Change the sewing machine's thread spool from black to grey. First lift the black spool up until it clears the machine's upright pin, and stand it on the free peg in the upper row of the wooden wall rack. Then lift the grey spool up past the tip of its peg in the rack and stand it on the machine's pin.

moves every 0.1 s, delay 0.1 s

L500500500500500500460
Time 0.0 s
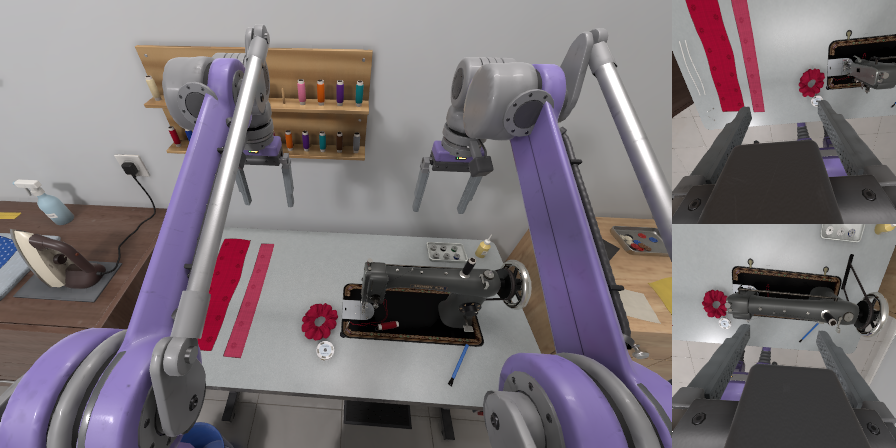C546 R552601358500600500600500493080e545563259 L464601363500600500600500493080e457563265

R503499499 L503501499501501500500
R509498497 L507503498503501500500
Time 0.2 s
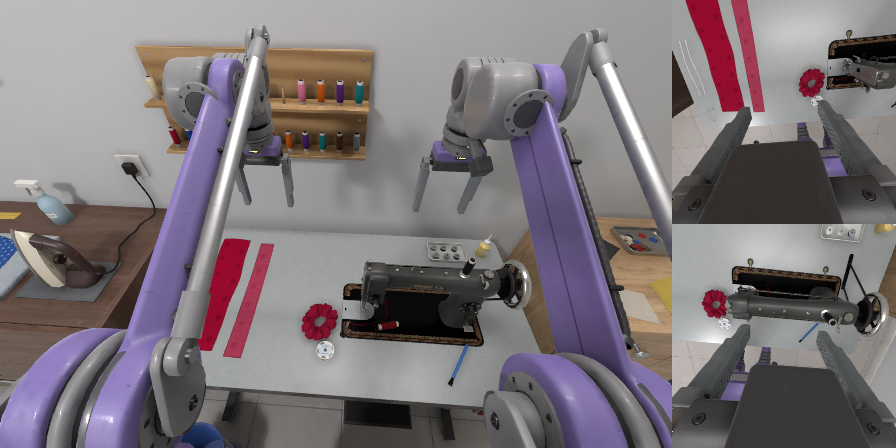C546 R552601358500600500600500493080e545563259 L464601363500600500600500493080e457563265

R520496492 L516506496506503499500
R532493488 L526510493510505499500
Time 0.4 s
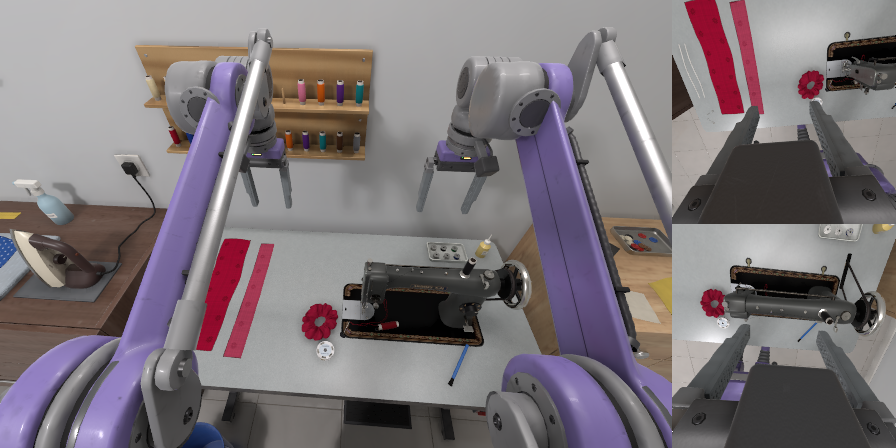C546 R554600357500600500600500493080e545563259 L466602363500600503600500492053e457562262

R542491485 L534513491513506498500
R548490482 L539515489515507498500
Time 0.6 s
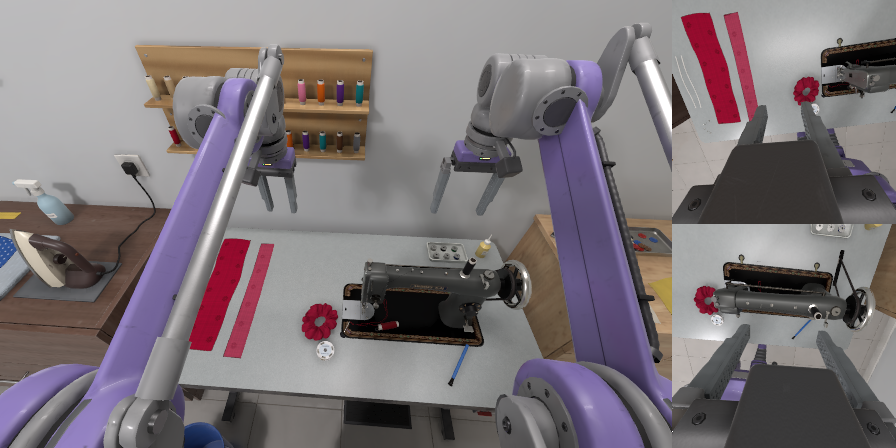C546 R562599354500600500600500493080e546563257 L472605361501599511599500487040e457560256

R548489482 L542515489516508497500
R544490484 L543515489516508496500
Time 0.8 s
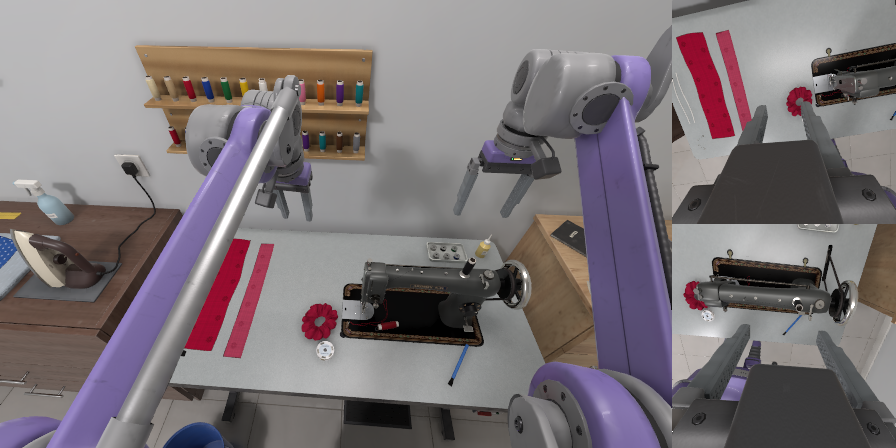C546 R573596350500600500600500493080e548562256 L481608359504597523598500482040e456557247

R533493488 L543516489516508496500
R522495493 L544516489516508496500
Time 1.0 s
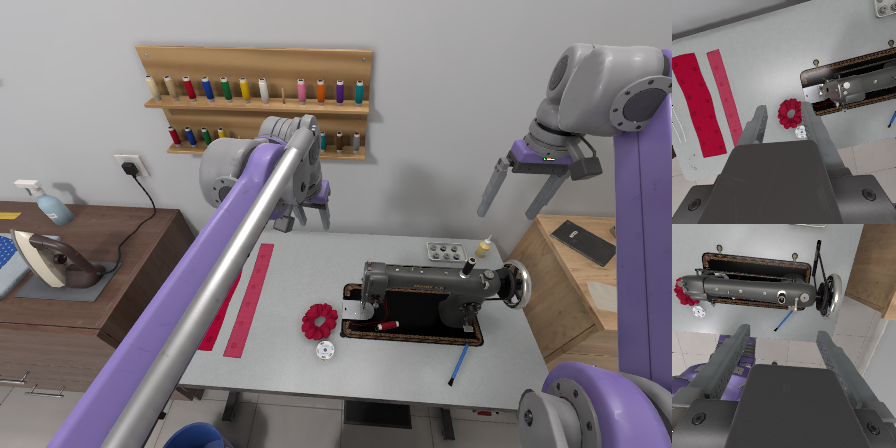C546 R582594347499600500600501493080e550562256 L490611356508594534597500476040e454556238

R511497496 L543515489515508495500
R504500499 L542514489515508494500
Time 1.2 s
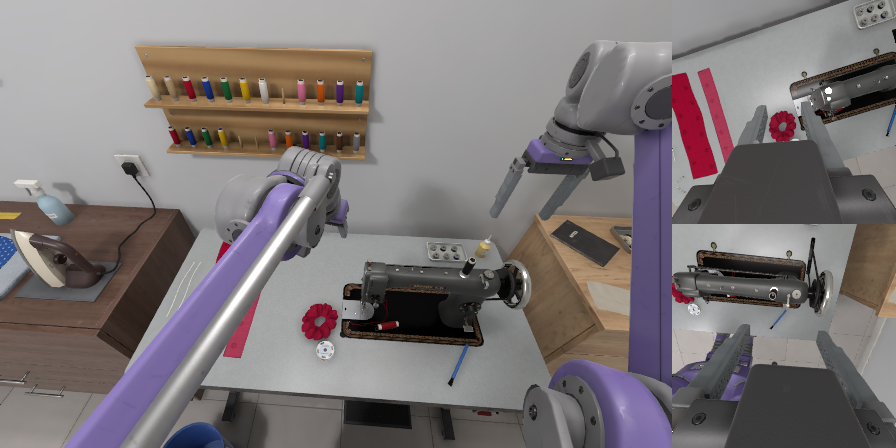C546 R585593345500600500600500493080e551562256 L500615354513589544596501470040e451556232

L542514489515508494500
R500500500 L542514490514508494500
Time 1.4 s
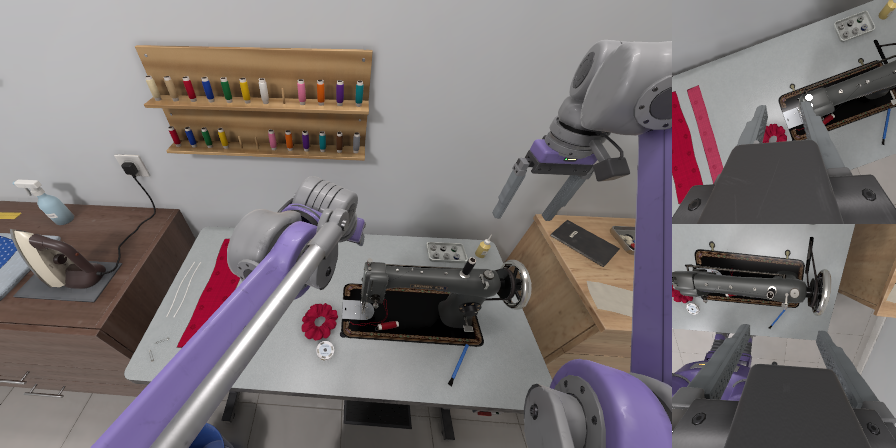C546 R586594345500600500600500493080e551562256 L509618351520583553594500465040e448556228

L542513491513508494500
L541513491513507493500
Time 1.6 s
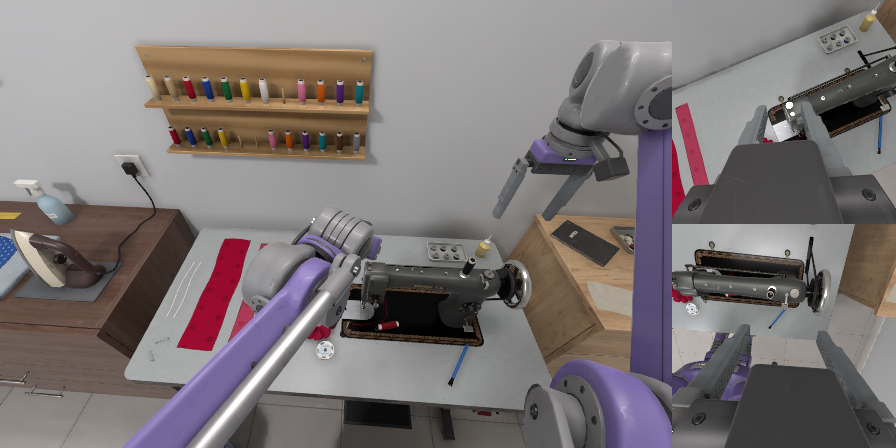C546 R586593345500600500600500493080e551562256 L518621349526576560591500459040e445556226

L541513491513507493500
L540512491513507493500
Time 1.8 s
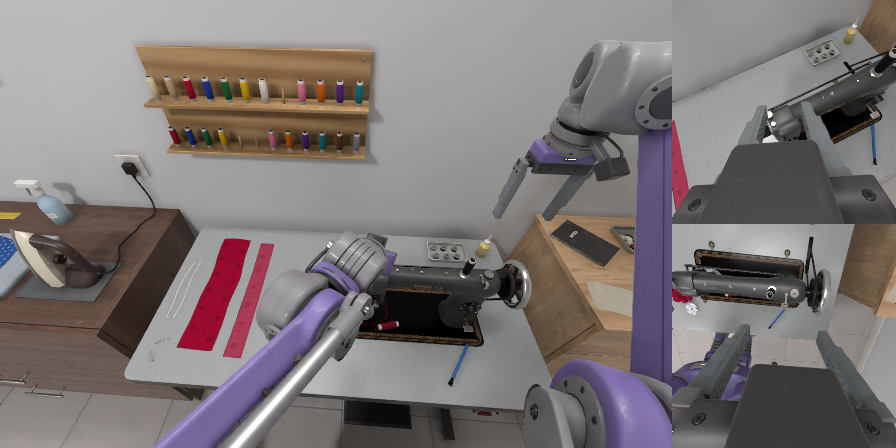C546 R586593345500600500600500493080e551562256 L527624347533568566589500455040e444556227

L540512491512507493500
L540512492511507493500
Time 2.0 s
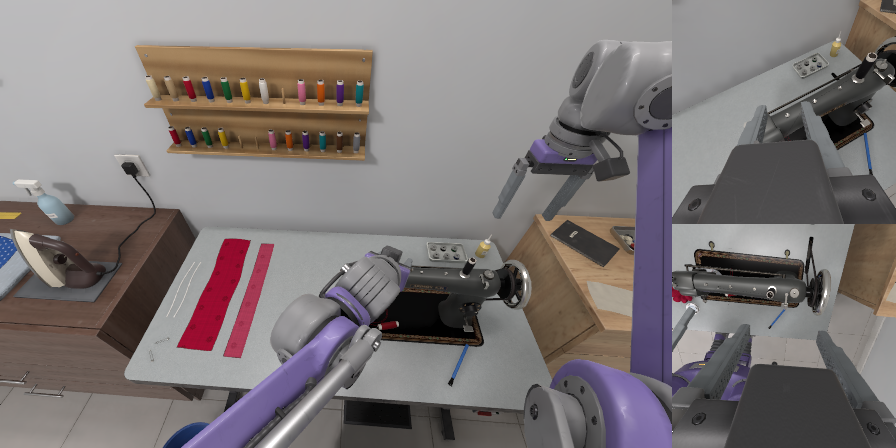C546 R586593345500600500600500493080e551562256 L535626345540559570587500450040e444556229

L539511493511507493500
L538511494510507493500
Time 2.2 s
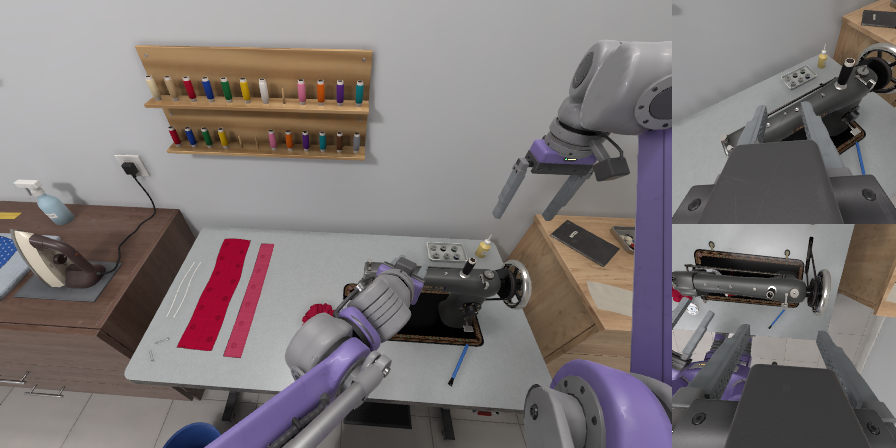C546 R586593345500600500600500493080e551562256 L544629344546551572584500446040e446556233

L538511495509506493500
L538511496509506493500
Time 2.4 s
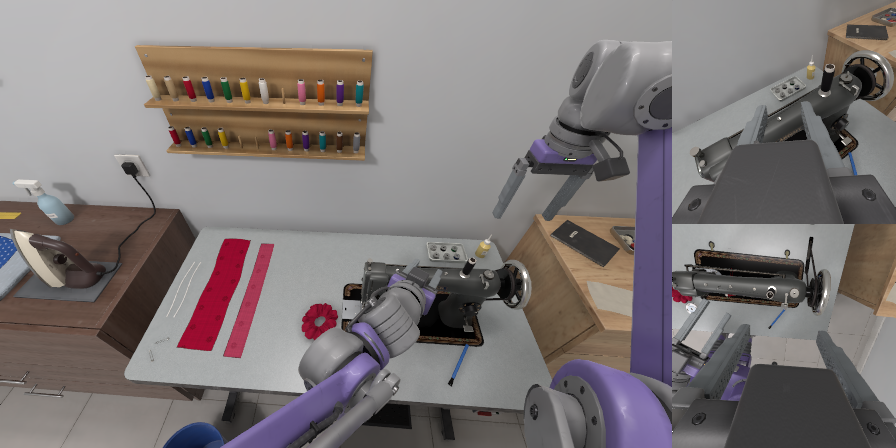C546 R586593345500600500600500493080e551562256 L552631342552543574582500442040e450556237

L537511498508506493500
L535510501507505494500
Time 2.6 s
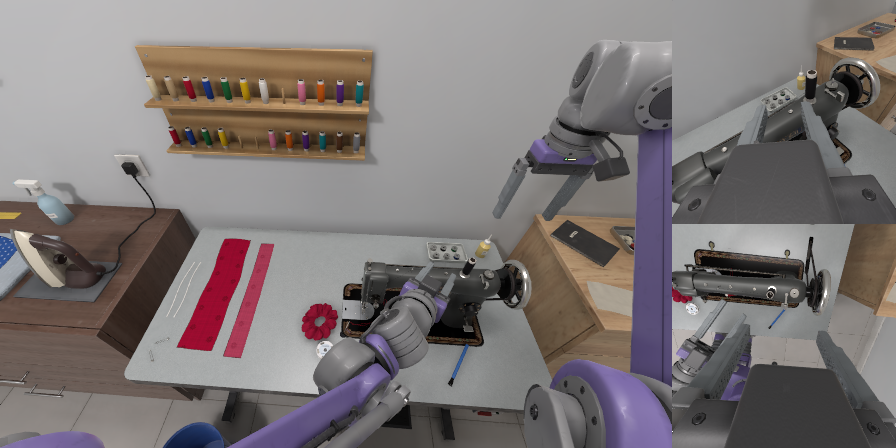C546 R586593345500600500600500493080e551562256 L560634342557535574579500439040e456557243

L532509505506504495500
L529507510505503496500
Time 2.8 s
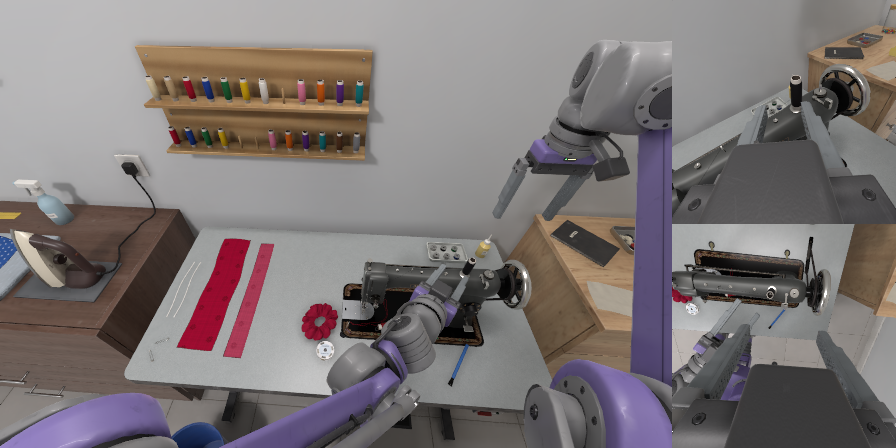C546 R586593345500600500600500493080e551562256 L568636342561529574577500436040e463558248

L524506514
L520505518
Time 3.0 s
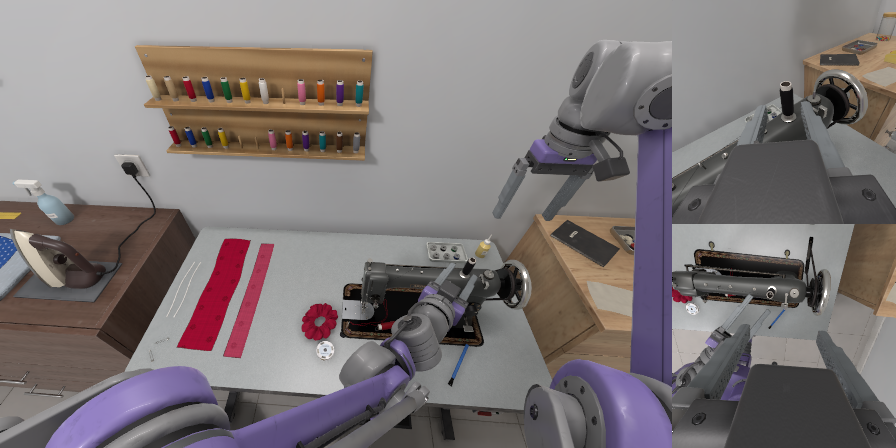C546 R586593345500600500600500493080e551562256 L574637345563524573576500435040e469560253

L516504517500501500500
L512503514
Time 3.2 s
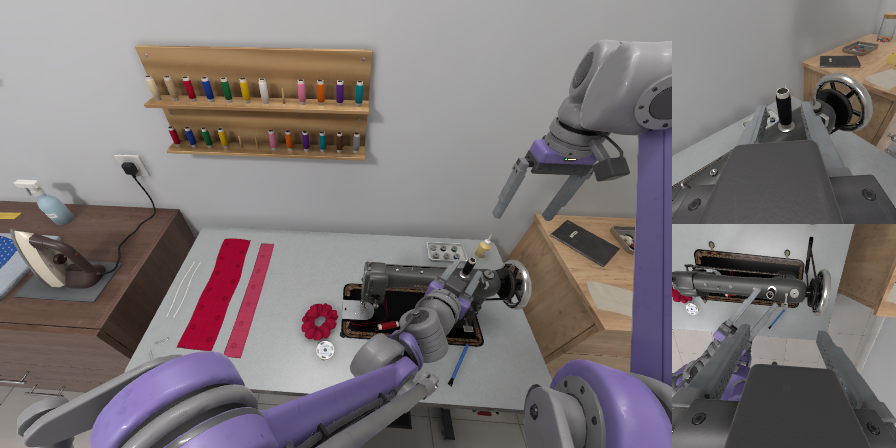C546 R586593345500600500600500493080e551562256 L578638349564524573576500434040e473562257

L507501508
L502500503
